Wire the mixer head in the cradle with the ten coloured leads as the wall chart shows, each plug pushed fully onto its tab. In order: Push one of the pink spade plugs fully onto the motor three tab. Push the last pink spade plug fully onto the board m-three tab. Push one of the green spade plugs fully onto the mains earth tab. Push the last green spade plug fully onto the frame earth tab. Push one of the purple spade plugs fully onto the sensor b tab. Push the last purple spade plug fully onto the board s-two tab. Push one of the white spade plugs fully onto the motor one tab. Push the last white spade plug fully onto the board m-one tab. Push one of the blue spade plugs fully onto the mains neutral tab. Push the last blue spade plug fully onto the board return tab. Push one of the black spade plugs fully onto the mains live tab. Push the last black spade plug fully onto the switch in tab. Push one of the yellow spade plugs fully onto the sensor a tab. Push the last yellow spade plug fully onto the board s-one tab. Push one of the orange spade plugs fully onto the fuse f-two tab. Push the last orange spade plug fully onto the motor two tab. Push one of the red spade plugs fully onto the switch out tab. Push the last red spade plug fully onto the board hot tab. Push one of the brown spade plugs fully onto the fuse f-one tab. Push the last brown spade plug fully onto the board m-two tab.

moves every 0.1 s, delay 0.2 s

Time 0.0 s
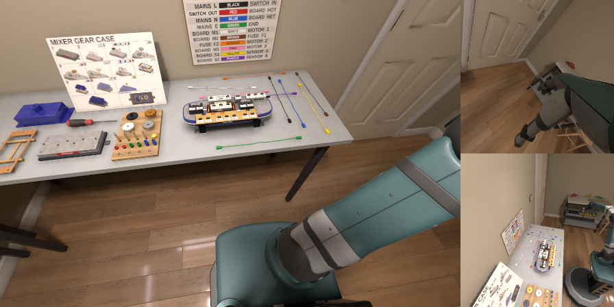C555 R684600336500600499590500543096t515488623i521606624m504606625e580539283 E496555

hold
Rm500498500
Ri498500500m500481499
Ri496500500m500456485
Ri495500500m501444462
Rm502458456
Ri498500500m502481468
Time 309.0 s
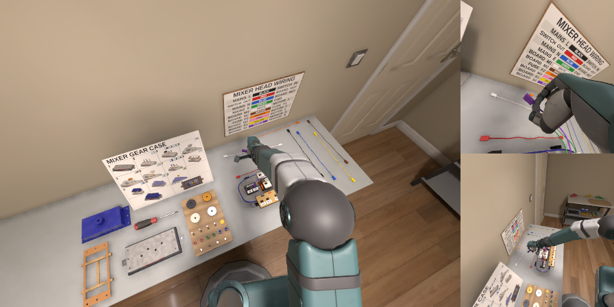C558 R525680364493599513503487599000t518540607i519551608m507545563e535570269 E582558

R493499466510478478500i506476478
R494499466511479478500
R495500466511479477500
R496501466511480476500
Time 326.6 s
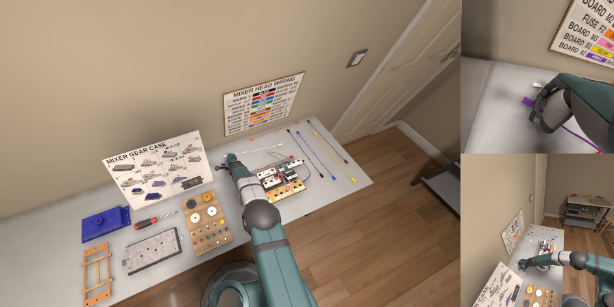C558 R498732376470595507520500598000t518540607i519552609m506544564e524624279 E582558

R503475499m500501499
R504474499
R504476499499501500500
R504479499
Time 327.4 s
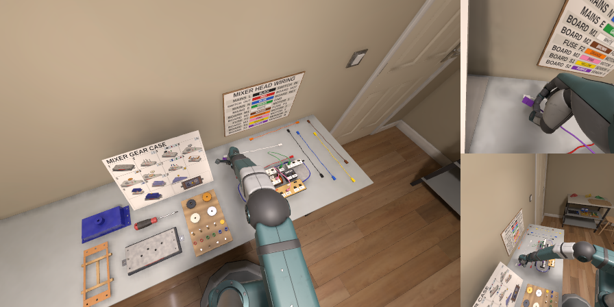C558 R500715375470595506521500598000t518540607i519552609m506545562e525607279 E582558

R500498500
hold
hold
R500490498
R501479496
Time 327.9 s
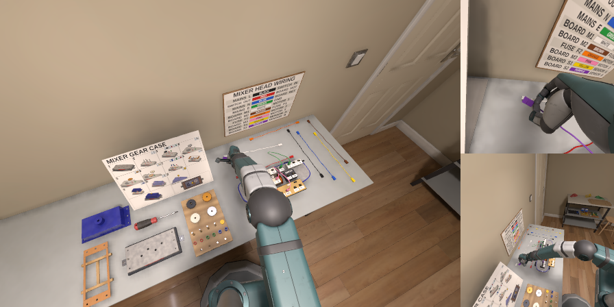C558 R501713375470595506521500598000t518540607i519552609m506545562e525604279 E582558

R502467495
R503458494500500500500
R504451491501499499500t502515490i503485489
R505449486502496497500
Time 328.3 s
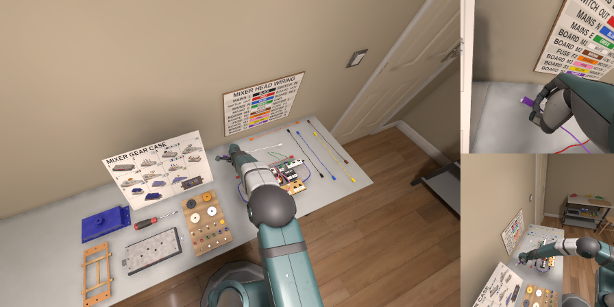C558 R501705374470595507521500598000t518540607i519552609m506545562e525596278 E582558

R508455478505490491500t503518488i504483487
R511466470509484486500t503520485i504481484
R512480467511480482500t504523483i505479482
R512491467511479480500t505525480i506477479
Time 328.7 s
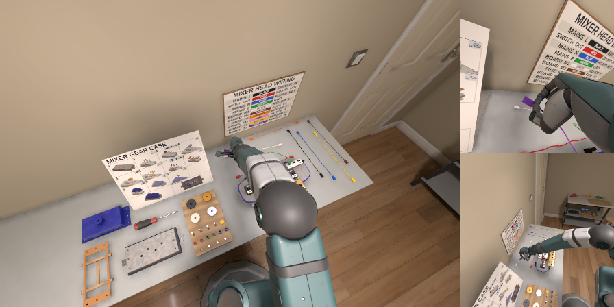C558 R504685368475596509514494599000t517540607i519552609m506545562e527576271 E582558

R512497467511480479500t505527478i506475477
R512499467512481478500
R513499467512481478500
R513500467512482477500
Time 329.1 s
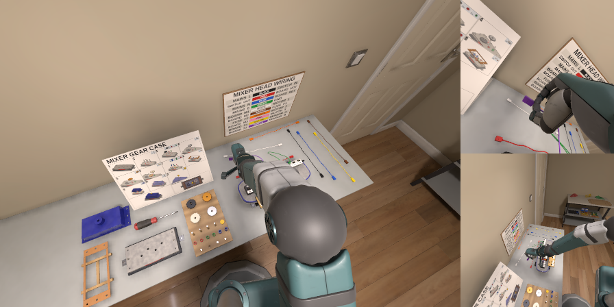C558 R511679353502597524477477595000t517541607i519551608m506545562e529562263 E582558

R514500467512483477500
R516501467512485476500
R521502468512486475500
R527503470513488474500
